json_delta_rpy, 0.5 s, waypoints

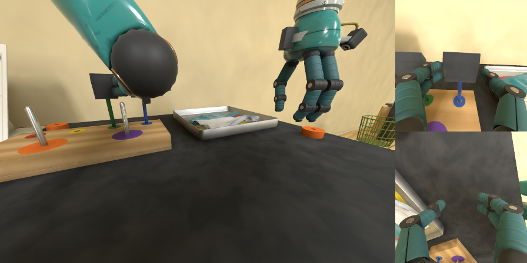R 457 -188 111, 1 1 -100, -100 0 -1, 61, tips 0 -39 146, 12 39 147, -12 39 147. L 578 154 143, 91 40 -14, 40 -91 -1, 72, tips 0 45 146, 12 -44 147, -12 -44 147. Base. Head 0 20. Camera 192 0 157, 94 0 -34, 0 -100 0

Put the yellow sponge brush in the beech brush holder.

{"right": {"position": {"x": 0.0, "y": 0.0, "z": 3.0}, "rotation": {"roll": 0.0, "pitch": 0.0, "yaw": -4.5}, "grip": 0.57, "thumb": {"thumb_x": 0.0, "thumb_y": -6.0, "thumb_z": 0.0}, "index": {"index_x": 0.0, "index_y": 6.0, "index_z": 0.0}, "middle": {"middle_x": 0.0, "middle_y": 6.0, "middle_z": 0.0}}, "left": {"position": {"x": -5.0, "y": -2.0, "z": 3.0}, "grip": 0.58, "index": {"index_x": 0.0, "index_y": 0.1, "index_z": 0.0}, "middle": {"middle_x": 0.0, "middle_y": -0.2, "middle_z": 0.0}}}
